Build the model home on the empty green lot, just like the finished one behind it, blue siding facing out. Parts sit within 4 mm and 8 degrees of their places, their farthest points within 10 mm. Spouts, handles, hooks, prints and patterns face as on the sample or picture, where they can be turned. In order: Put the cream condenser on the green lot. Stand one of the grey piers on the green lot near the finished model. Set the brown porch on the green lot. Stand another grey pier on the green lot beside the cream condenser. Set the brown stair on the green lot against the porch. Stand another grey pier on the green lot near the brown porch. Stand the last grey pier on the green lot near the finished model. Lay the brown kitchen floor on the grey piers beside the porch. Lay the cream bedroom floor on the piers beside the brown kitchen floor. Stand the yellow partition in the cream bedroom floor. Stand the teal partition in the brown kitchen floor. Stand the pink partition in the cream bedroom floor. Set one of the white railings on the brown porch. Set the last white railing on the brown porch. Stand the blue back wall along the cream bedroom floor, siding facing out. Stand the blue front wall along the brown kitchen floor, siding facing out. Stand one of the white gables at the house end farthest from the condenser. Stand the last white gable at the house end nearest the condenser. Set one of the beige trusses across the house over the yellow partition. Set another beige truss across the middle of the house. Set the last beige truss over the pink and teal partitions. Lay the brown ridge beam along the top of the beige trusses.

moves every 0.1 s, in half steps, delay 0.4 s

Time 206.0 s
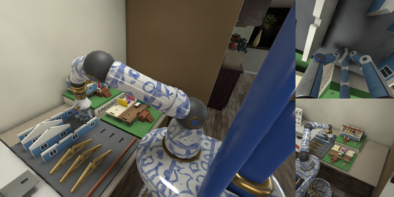C531 R417634402499600500413500549001t500488646i504504645m494504644e467535348

R615460513491566502500
R621470514489566501500
R624478515490566499500e539456502
R628486516490564499500e533464507
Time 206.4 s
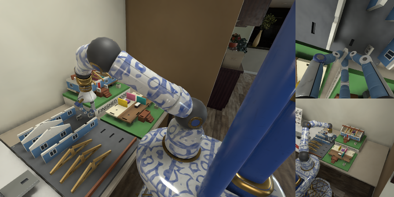C531 R427622404498600498424499565001t500488646i504504645m494504644e473525346

R626492516488562499500e531470515
R626498516486564496500e527478524
R626504516486566496500e519486530
R622514515486568496500
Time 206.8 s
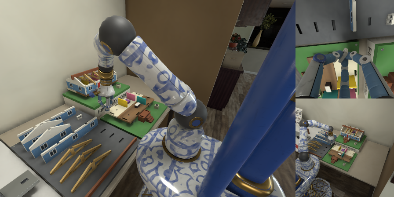C531 R452615406493600494462503593001t500488646i504504645m494504644e483512345

R617522513487566494500i473481474
R596532512489550495500
R570538509493530496500
R540530505497516497500
